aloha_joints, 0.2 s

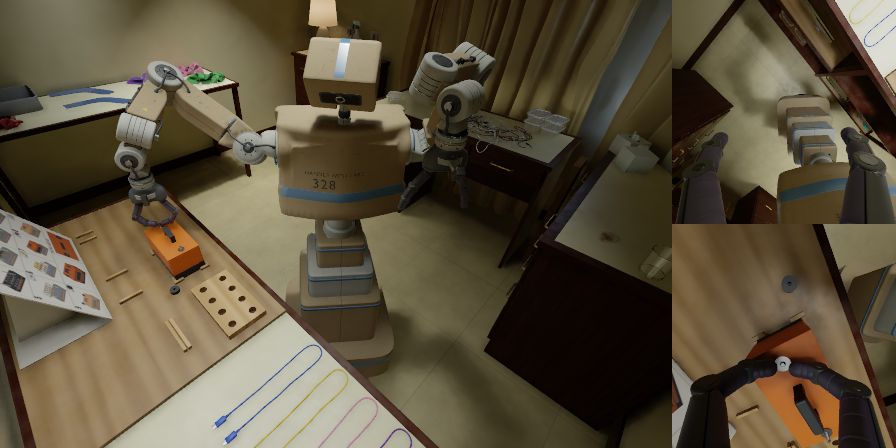R joints 35 132 -42 122 -67 28 2, 158 -565 907, 0 0 -100, -17 99 0, 11, tips 0 -15 130, 0 12 130. L joints 159 2 -132 77 -84 71 -128, 371 173 1113, 0 0 -100, 0 -100 0, 126, tips 0 75 146, 0 -74 147. Torso joints 382. Base. Camera 965 -116 1556, -77 8 -64, 9 100 2
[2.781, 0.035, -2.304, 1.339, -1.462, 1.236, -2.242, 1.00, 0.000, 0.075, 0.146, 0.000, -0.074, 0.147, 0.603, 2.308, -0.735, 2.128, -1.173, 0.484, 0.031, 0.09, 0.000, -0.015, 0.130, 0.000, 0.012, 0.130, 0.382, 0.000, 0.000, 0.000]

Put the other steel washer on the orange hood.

[2.781, 0.035, -2.304, 1.339, -1.462, 1.236, -2.242, 1.00, 0.000, 0.075, 0.146, 0.000, -0.074, 0.147, 0.604, 2.305, -0.738, 2.130, -1.171, 0.479, 0.033, 0.00, 0.000, -0.013, 0.129, 0.000, 0.009, 0.129, 0.382, 0.000, 0.000, 0.000]
